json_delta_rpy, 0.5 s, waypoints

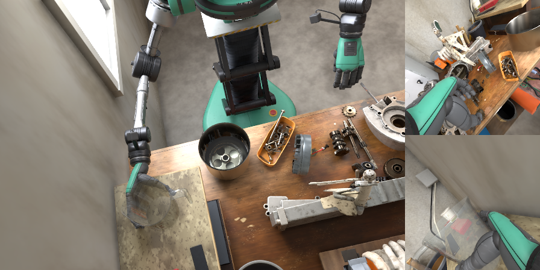R 686 -401 232, 82 54 -19, 55 -83 3, 96, tips 18 -14 122, 22 114 119, 5 104 126, -12 104 123, -28 101 104. L 396 215 189, -1 0 -100, -96 27 1, 42, tips 15 -18 124, 20 -75 126, 4 -76 125, -12 -76 122, -28 -78 109. Camera 922 -183 1107, -43 -5 -90, 19 97 -15

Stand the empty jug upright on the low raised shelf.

{"right": {"position": {"x": 0.6, "y": 0.9, "z": 1.5}, "rotation": {"roll": 0.0, "pitch": 0.4, "yaw": 0.0}, "grip": 0.97, "thumb": {"thumb_x": -6.3, "thumb_y": 16.3, "thumb_z": 2.0}, "index": {"index_x": -0.4, "index_y": -17.8, "index_z": 5.9}, "middle": {"middle_x": 1.4, "middle_y": -21.5, "middle_z": 0.5}, "ring": {"ring_x": -0.5, "ring_y": -5.7, "ring_z": 0.8}, "little": {"little_x": 0.1, "little_y": 0.1, "little_z": -0.6}}, "left": {"position": {"x": 0.4, "y": -0.1, "z": -0.3}, "middle": {"middle_x": 0.0, "middle_y": -0.4, "middle_z": -0.2}, "little": {"little_x": 0.0, "little_y": 0.4, "little_z": 0.1}}}
